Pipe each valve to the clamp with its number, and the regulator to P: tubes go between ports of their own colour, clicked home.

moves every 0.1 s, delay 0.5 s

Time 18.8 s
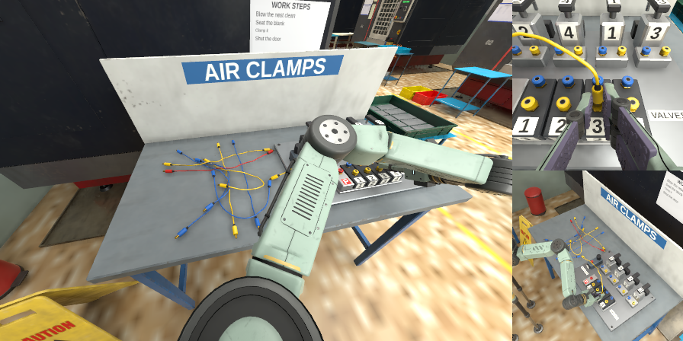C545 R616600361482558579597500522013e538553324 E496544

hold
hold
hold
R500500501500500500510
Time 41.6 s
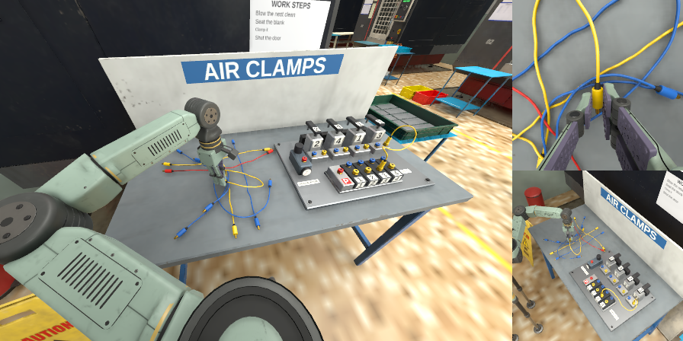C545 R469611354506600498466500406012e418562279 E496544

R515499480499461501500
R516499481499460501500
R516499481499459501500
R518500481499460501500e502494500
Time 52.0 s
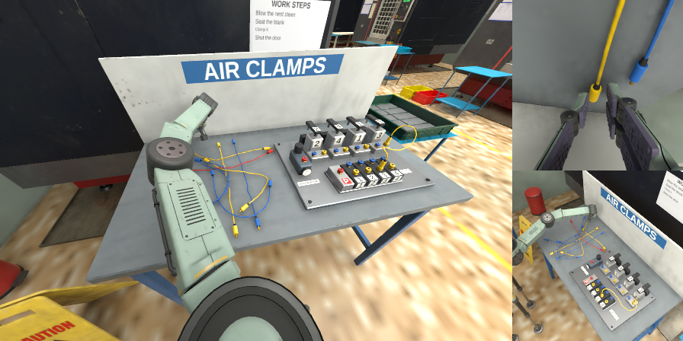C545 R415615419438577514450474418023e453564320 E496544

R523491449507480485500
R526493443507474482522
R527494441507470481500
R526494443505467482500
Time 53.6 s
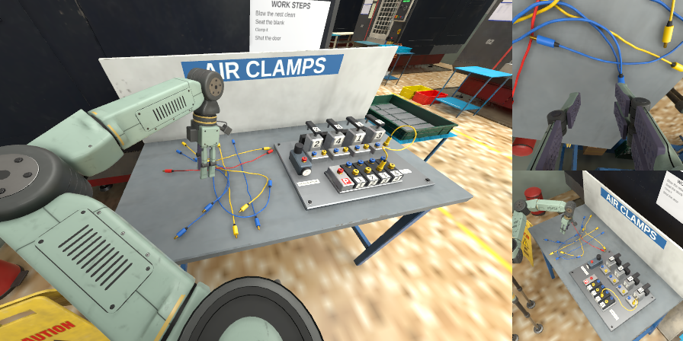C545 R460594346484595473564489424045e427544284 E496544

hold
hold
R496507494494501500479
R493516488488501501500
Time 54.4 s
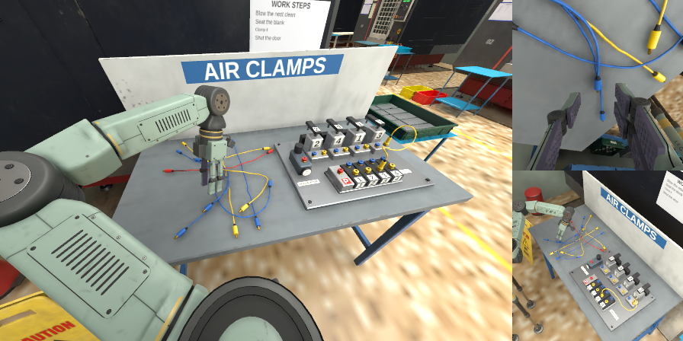C545 R464601337487593465574486434045e425545282 E496544

R498515496
R499510498
R500506499
R500503500500500500476
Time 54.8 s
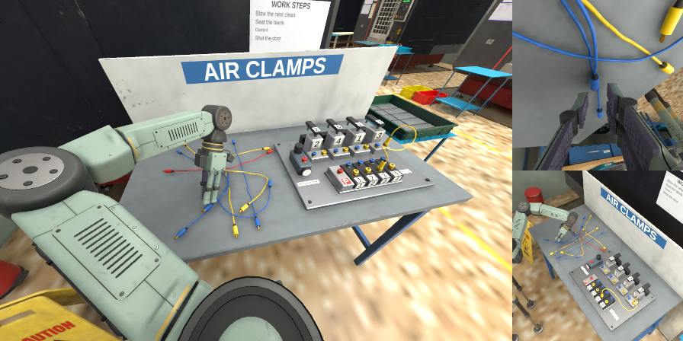C545 R461611332483583446574474438024e427547287 E496544

R500502500
hold
hold
hold
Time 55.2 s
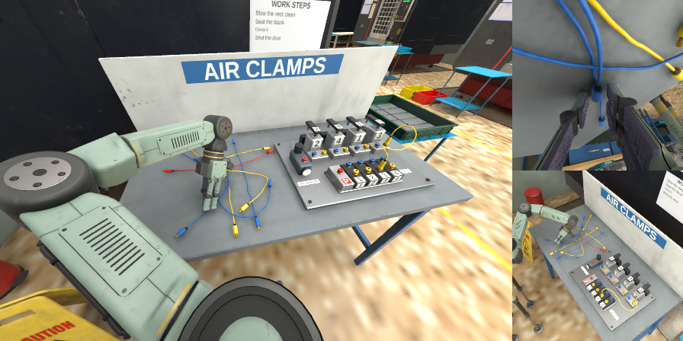C545 R461616331483582445574474438024e426549288 E496544

hold
R500499500
R500495500
R500489500
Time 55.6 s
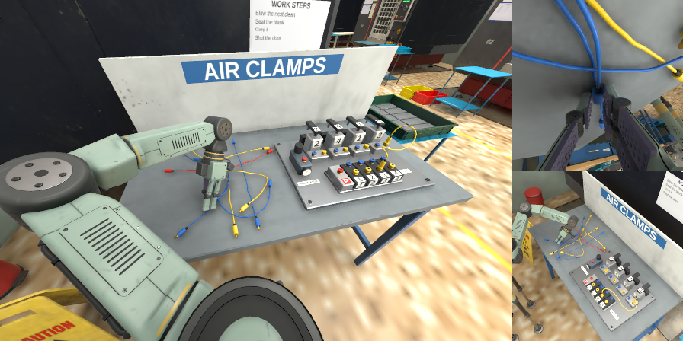C545 R461617331483582445574474438013e426550288 E496544

R500483500
R500481500
R500487500
hold
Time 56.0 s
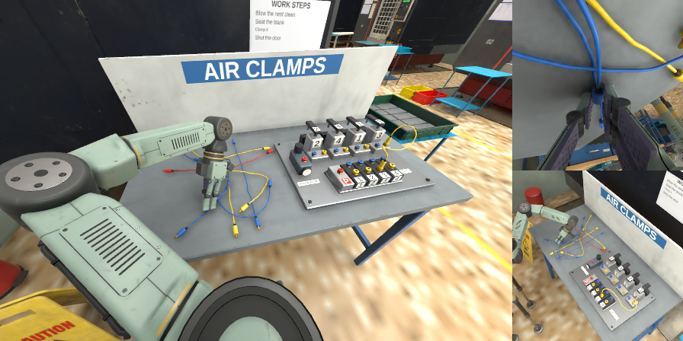C545 R461617331483582445574474438012e426550288 E496544

hold
hold
R501487505502499499500
R502473510505498498500
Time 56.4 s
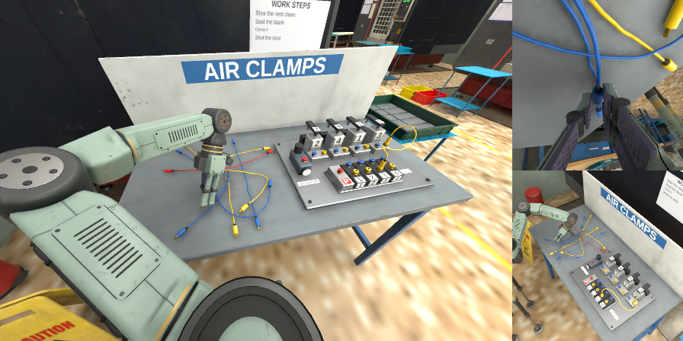C545 R461610331483582446574474437012e427547287 E496544

R501459515511497495500
R500453518516496493500
R498449521520494491500
R497449522522492490500
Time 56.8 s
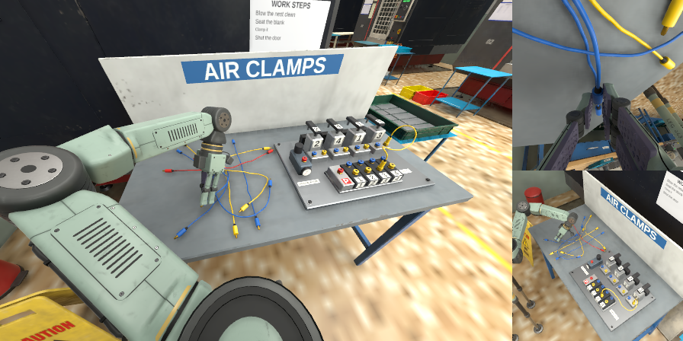C545 R461609331483582445574474438012e427546287 E496544

R493450524525491488500
R491452526526490487500
R488454528527488486500
R485454530528486485500
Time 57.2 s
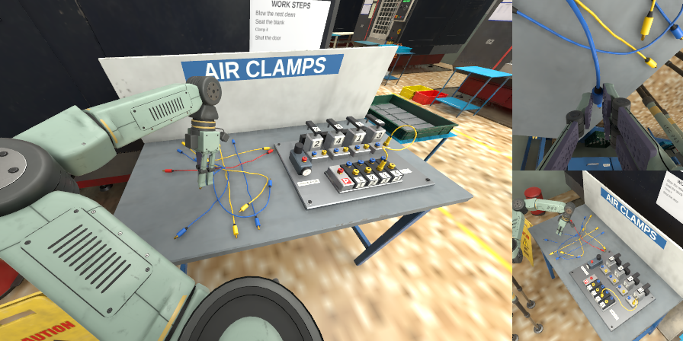C545 R461591338492592461575480437012e428540281 E496544

R481456531528485484500
R478459532527485483500
R476461535526485483500
R474463537524485484500
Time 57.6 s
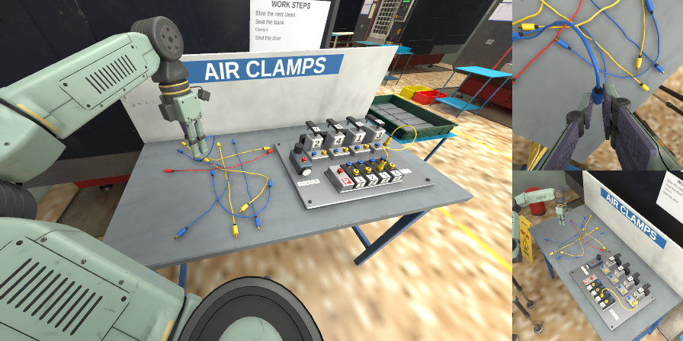C545 R458570348512599497581488442012e425536270 E496544

R474466537520487485500
R473468537517488486500
R477474532512492491500
R481480527508494494500
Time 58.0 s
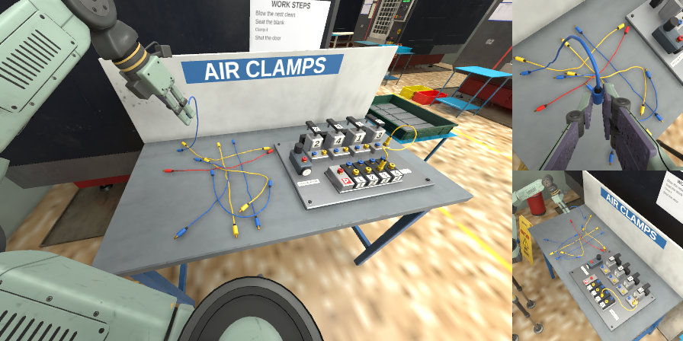C545 R450551362530587539589489456012e420541260 E496544

R488486520504497497500
R491491514
R496496507
R499499503
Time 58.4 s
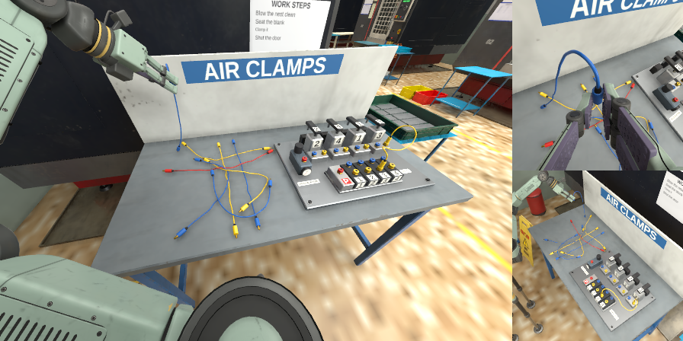C545 R438537376536566566593480469012e417547260 E496544

hold
hold
hold
hold
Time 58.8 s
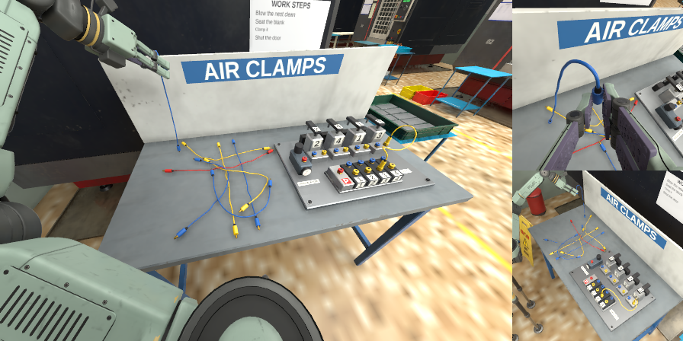C545 R433531384536561571593478471012e419546267 E496544

R510487495500498500500
R522475490500496500500
R538469483500494501500e505480487
R550473479500493501500e502490490
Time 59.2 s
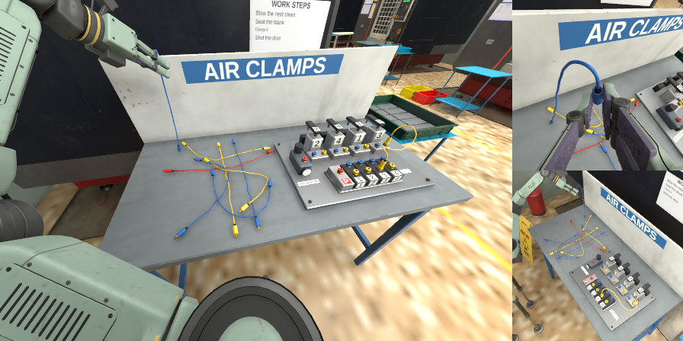C545 R433531384536561571593478471012e419546268 E496544

R557482477500493500500e501494491
R561489475501495499500e500498496
R561494474501499499500e500499497
R561497473501504499500e501497497
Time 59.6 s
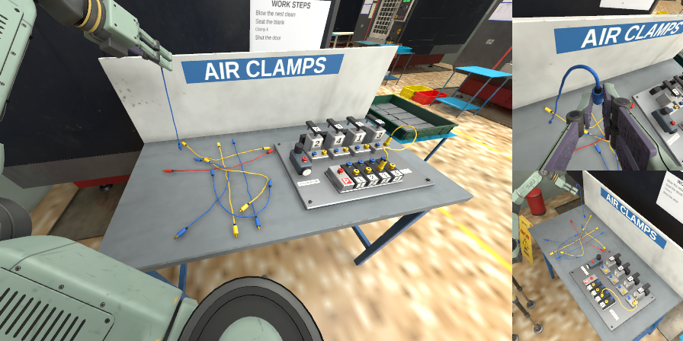C545 R439524382533561572594478475012e420542266 E496544

R560500473502510499500
R562501471503515498500
R561503470503517497500
R562505469504518497500
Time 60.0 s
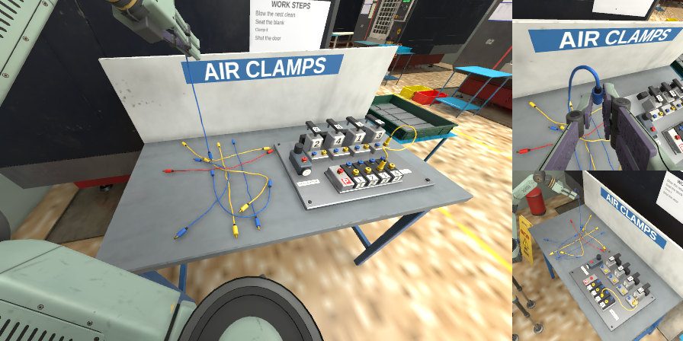C545 R464517371526560576596479483012e421539262 E496544

R560508468504518498500
R559509467503518498500
R559512466503519498500
R559515467504518498500
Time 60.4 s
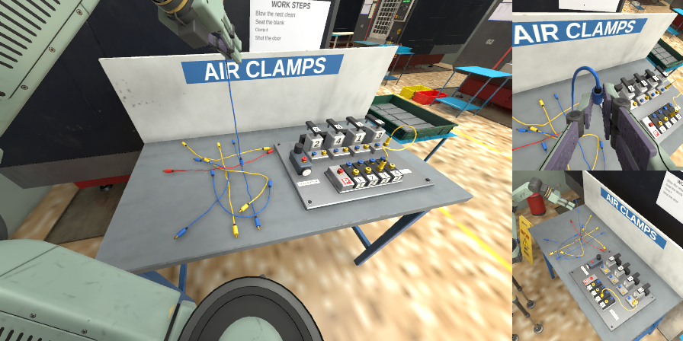C545 R491517360538557573592478469012e421539261 E496544

R557519472503516499500
R558523478502514500500e509500526
R558530487502509501500e515489524
R556535496502504503500e521483528
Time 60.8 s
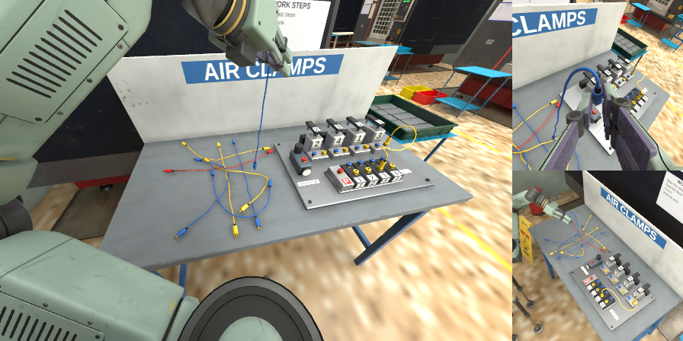C545 R516521346557551564581478445012e420542266 E496544

R554537504501502504500e529491546
R553538512501501505500e538504563
R553537519501500505500e547510566
R553535524501500505500e552512561
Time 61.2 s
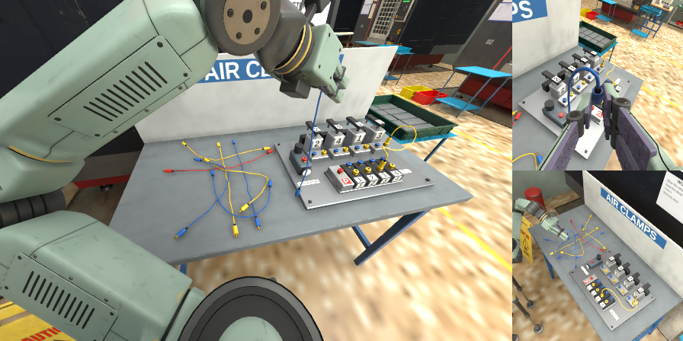C545 R541530335570549553567481429012e423544275 E496544

R552532529501500506500e554512553
R551531533501499506500e555513546
R549530536501499505500e553509535
R549529539501500505500e552505527
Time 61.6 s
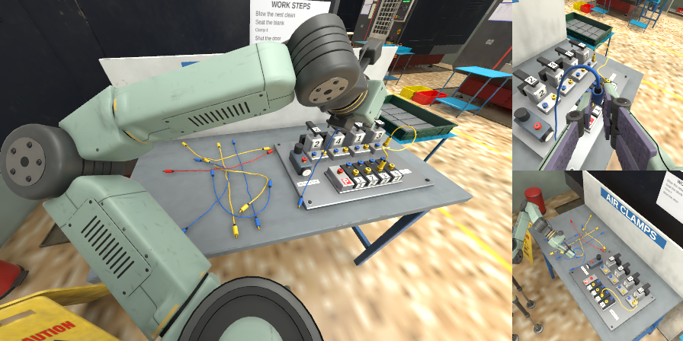C545 R564546338568553551566487426012e435540294 E496544

R546528543502500505500
R542527544502499505500
R531529536501499504500
R520531525
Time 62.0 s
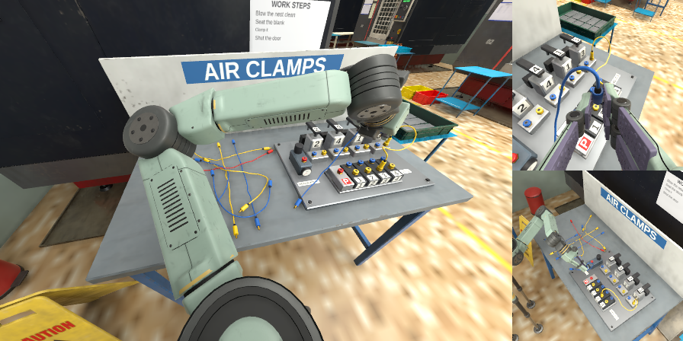C545 R586559350563558552567492426012e457545317 E496544

R509528515501500501500
R503522508
R501513503
R500505501
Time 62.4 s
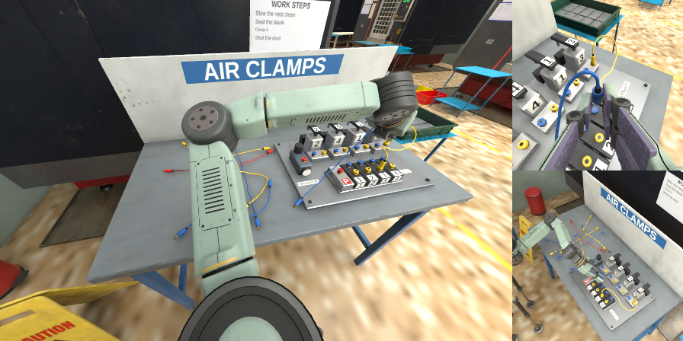C545 R605570367559561552568498426012e478547327 E496544

hold
hold
hold
hold
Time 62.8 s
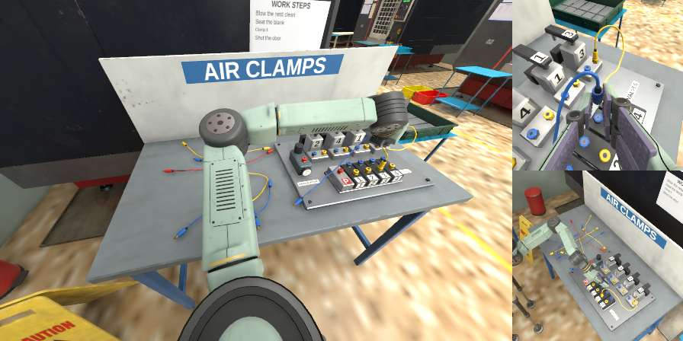C545 R609581372558562553568499426012e484553330 E496544

R500508499501500500500
R499517497503500500500
R498521497
R498520498
R499520498
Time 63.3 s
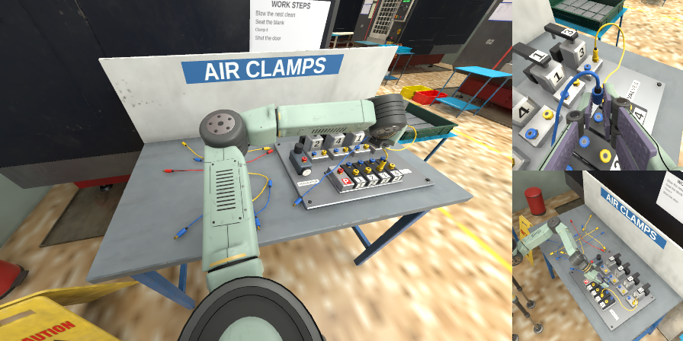C545 R609582372558562553568500426012e484553330 E496544

R500520499
R501517501
R502513502
R503508502
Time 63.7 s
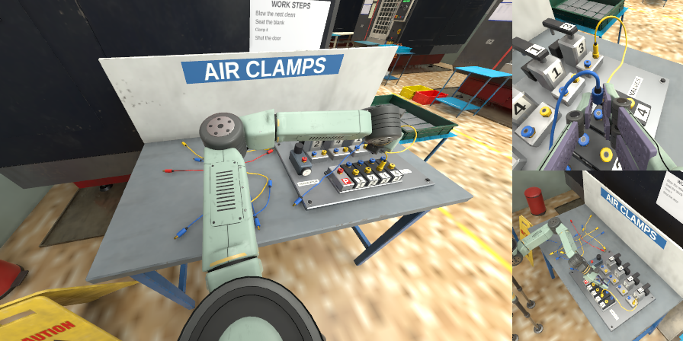C545 R609587371558560555568502426012e483556331 E496544

R502507502
R501509501
R500511500499500501500
R499515500498500502500
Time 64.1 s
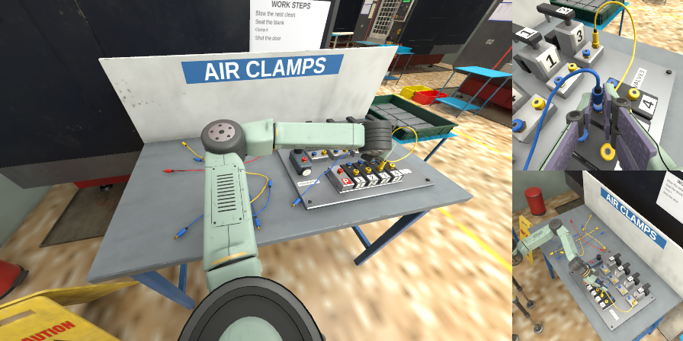C545 R608595371558561555568501426012e483560332 E496544

R499517501498500503500
R499515500
R499513500497499503500
R499505501498499502500e501494499
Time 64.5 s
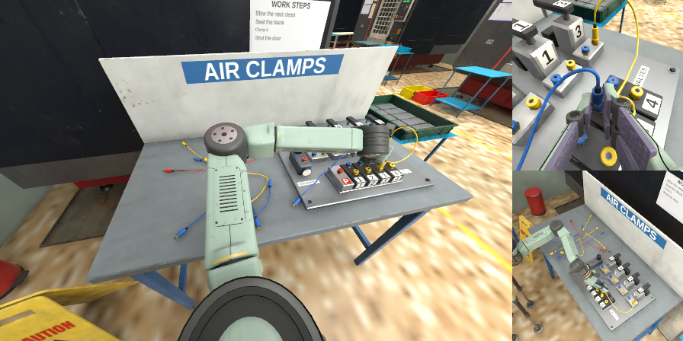C545 R609598372558560555568501426012e483562332 E496544

R499497500500500500500
R499496500
hold
hold
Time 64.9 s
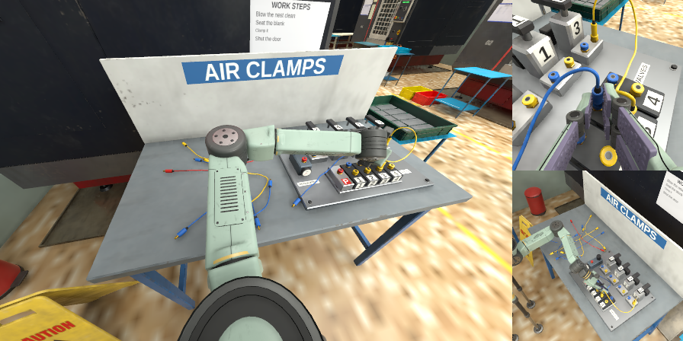C545 R610601372558560555567502426012e484564333 E496544

R500499499
hold
R499499500500500500500
hold
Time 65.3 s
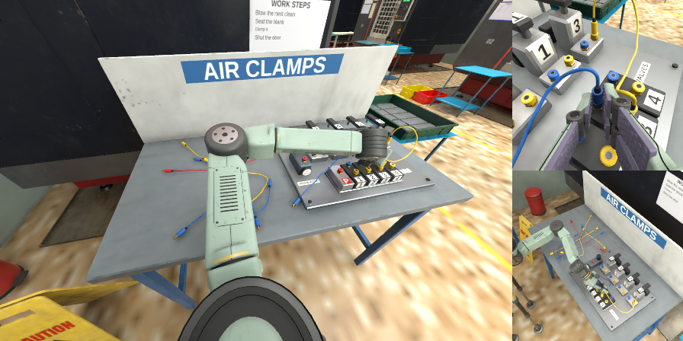C545 R609600371558561554568501426012e483562332 E496544

R500500500
hold
hold
hold
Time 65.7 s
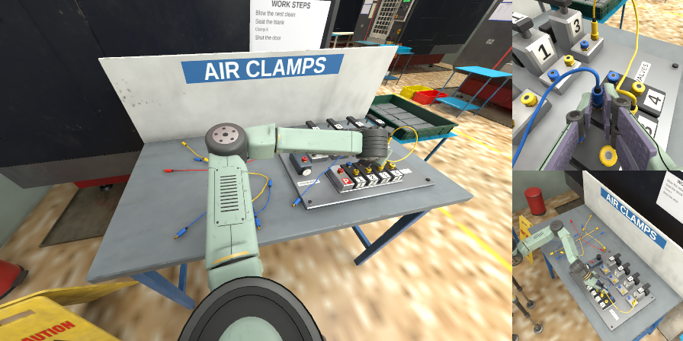C545 R609601371558561554568502426012e484562332 E496544

R500500500501500500510
hold
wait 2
R499499498
R495492495
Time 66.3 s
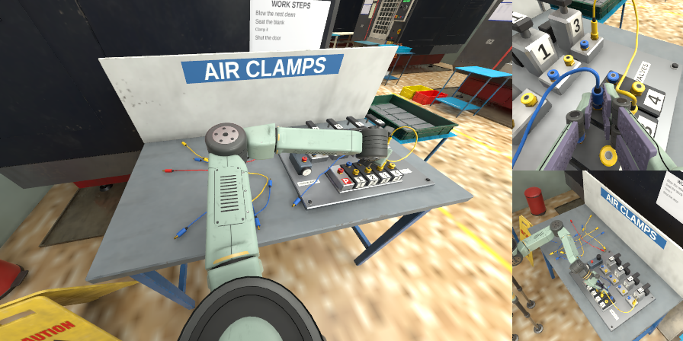C545 R609601372558561554568501426013e484562332 E496544

R492486493
R490484492
R489483489
R480474481
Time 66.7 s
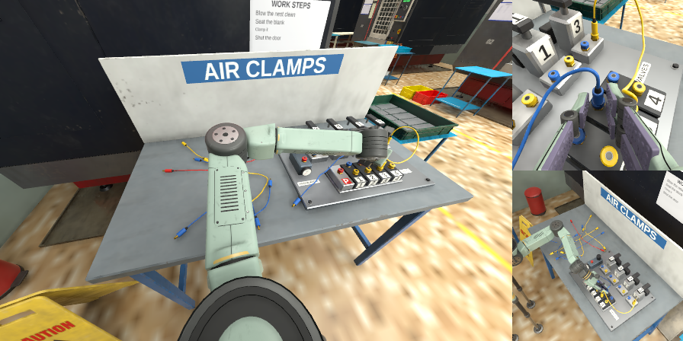C545 R609601372558561555568502426022e484562332 E496544

R473466475
R472465477
R472471481499499501500
R463478481496497505500
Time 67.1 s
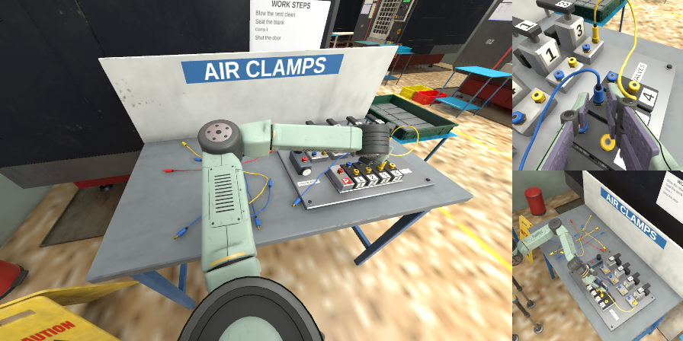C545 R606595369558561555568502426022e481559331 E496544

R453485480492495511522e478489486
R451495482487493519500e492491493
R454505485482492525500e508495502
R459511488479493527500e517492504
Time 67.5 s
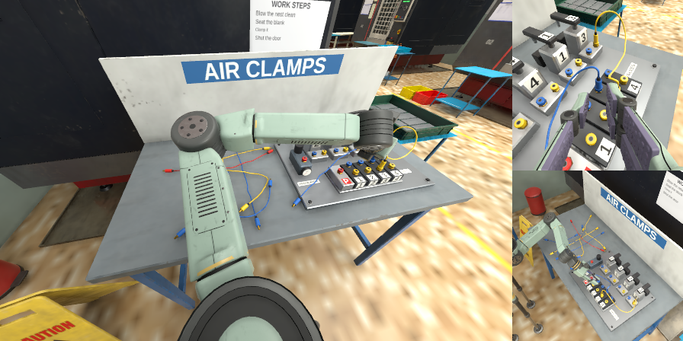C545 R595582359558561555568502426023e471552327 E496544

R461513490476495526500e518491504
R463514492474498524500
R463517493472500522500
R462522494470502519500e509504505
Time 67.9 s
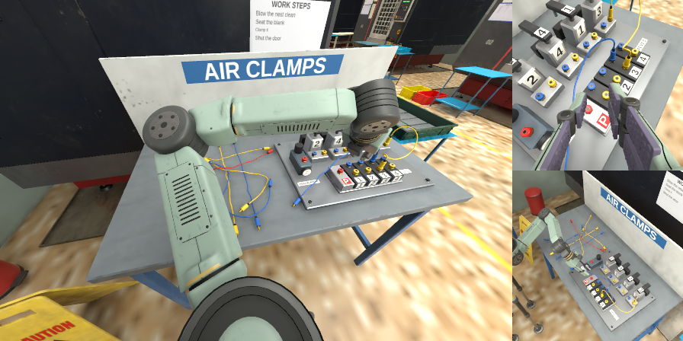C545 R576577351540577549573506432032e463547321 E496544

R462525495470503515500
R466528495473504511500e500515506
R473529496478504507500e498508502
R482526497484503505500e499501500
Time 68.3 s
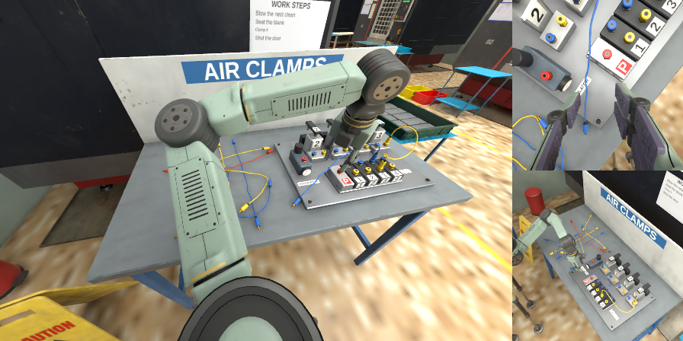C545 R560582346506598519573508433045e468545323 E496544

R491520499491501502500e501504502
R497511500496500501500e501504502
hold
R500500500
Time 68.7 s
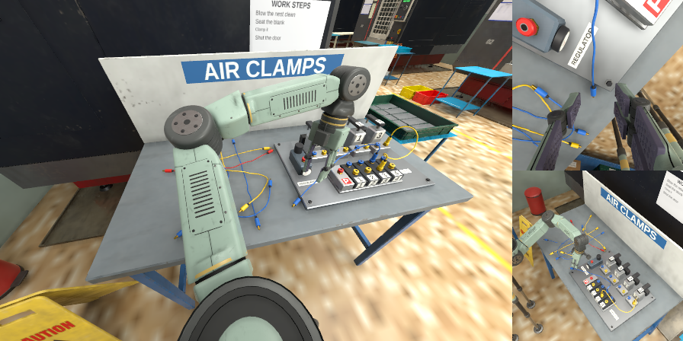C545 R545593344487597478569493428045e470549325 E496544

hold
R499502499500501499479
R493507493498502497500
R487513487497503495500
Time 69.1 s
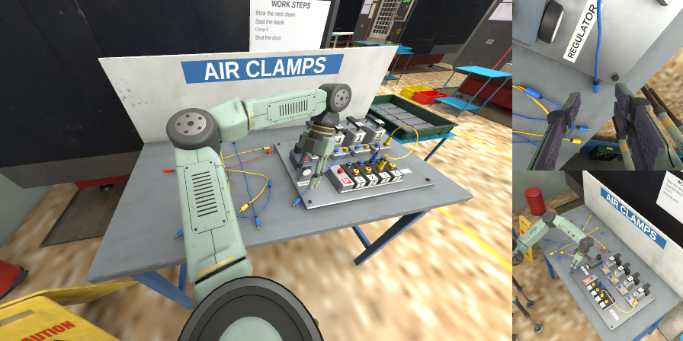C545 R541600343484593467569486428045e469550325 E496544

R485521485497503493500e473510491
R488525487497503493500e476505490
R492524491497502495500e486504494
R496520495
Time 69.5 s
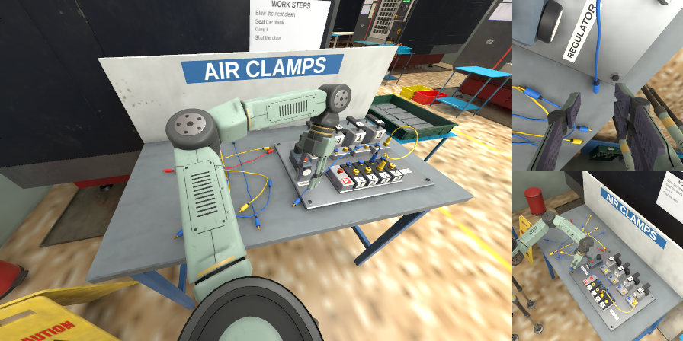C545 R541601343485593467568485428042e469550325 E496544

R498514498
R500509499
R500507499
R500508500500500501476
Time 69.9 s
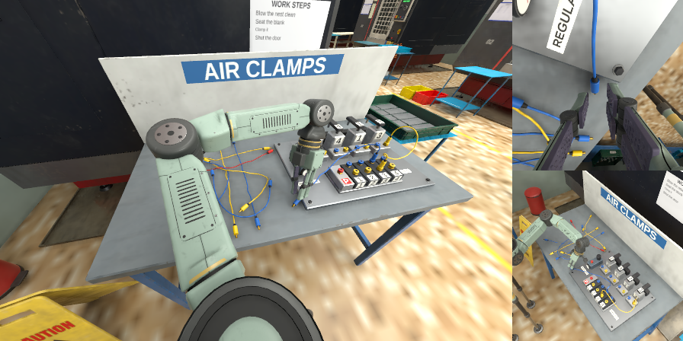C545 R536610337492593463563476426024e460554322 E496544

hold
hold
hold
R498509502
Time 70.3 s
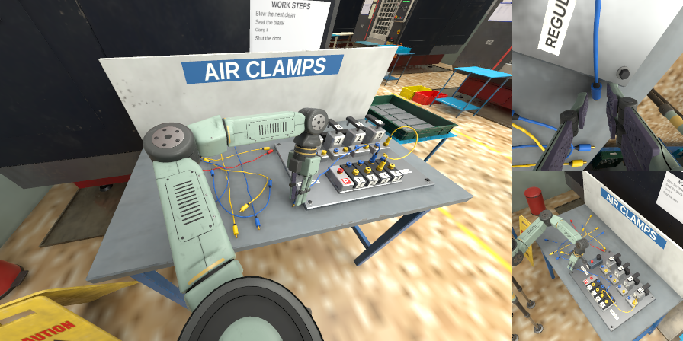C545 R535614336493593463562475426024e457556322 E496544

hold
hold
hold
hold
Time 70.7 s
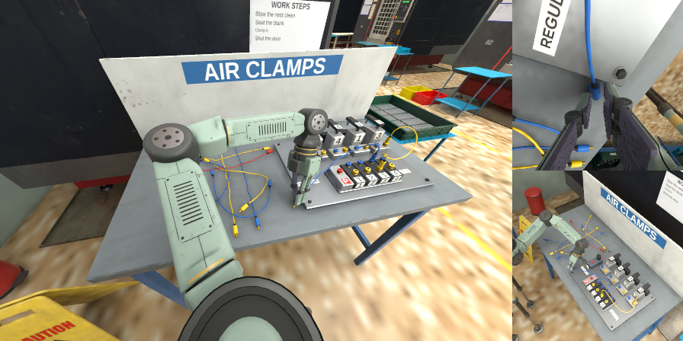C545 R536614336494592462561473426013e457557322 E496544

hold
R500503501
R500498501
R500492501
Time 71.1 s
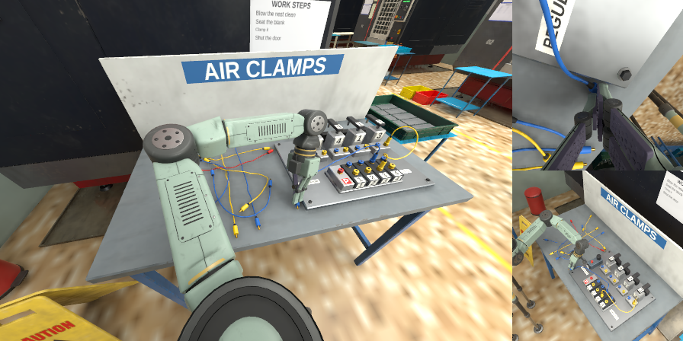C545 R535615336493592462562474426000e457557321 E496544

R500484500
R500481499
R500487500
hold
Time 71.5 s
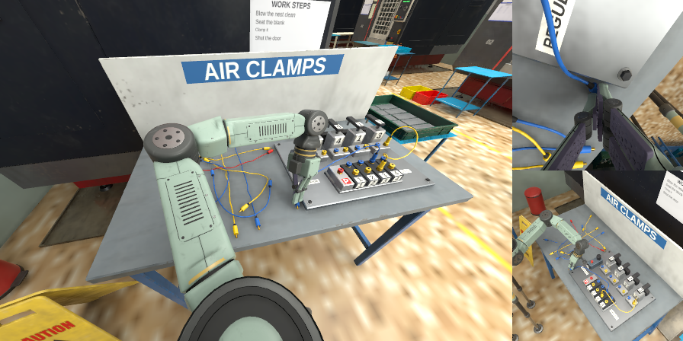C545 R535615336493592462562475426000e457557322 E496544

hold
hold
R500500500500500500524
hold
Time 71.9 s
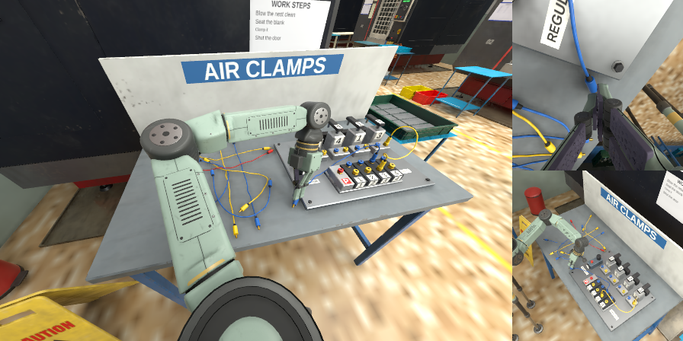C545 R535609336492593463562475426000e458554321 E496544

hold
hold
hold
hold
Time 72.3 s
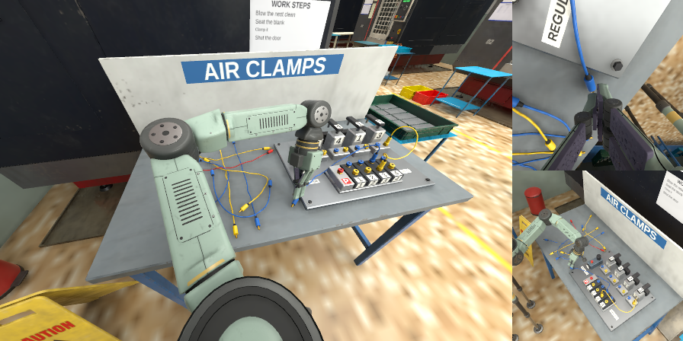C545 R535609336492592463562475426000e458553321 E496544

R500500501499498501500
R499501504498492502500
R498505505497488502500
R498512502497489502500
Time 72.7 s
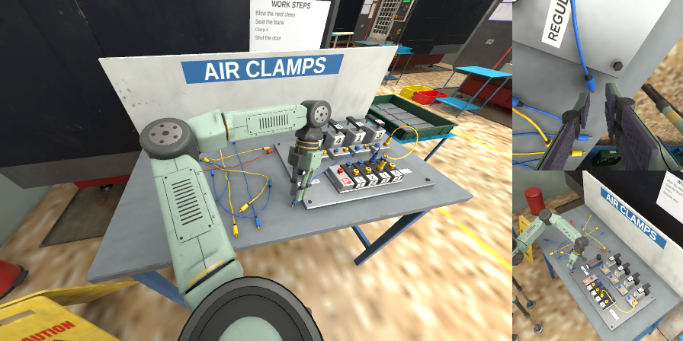C545 R535609336492592463562475426024e458553321 E496544

R499516499498493502500
R500515498
R500510499
R499507500
